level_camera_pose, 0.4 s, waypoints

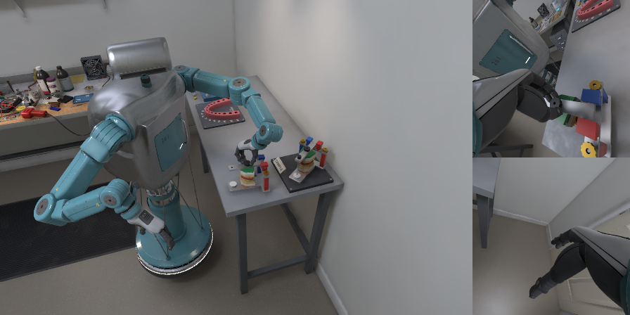R -302 851 593, -8 100 4, 92 9 -39, 96, tips 15 -12 123, 21 106 124, 4 106 125. L 17 822 939, -1 100 0, 86 0 -52, 21, tips 16 -29 124, 24 -65 125, 7 -66 125. Base. Camera 963, -2 65 76, 100 4 0
R425713398492600504592509461096t500500500i500500500m500500500 L504705485499600500586500448021t500500500i500500500m500500500 B500500500

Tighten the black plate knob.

L504704485500600500587500450027t500503500i500496500m500496500
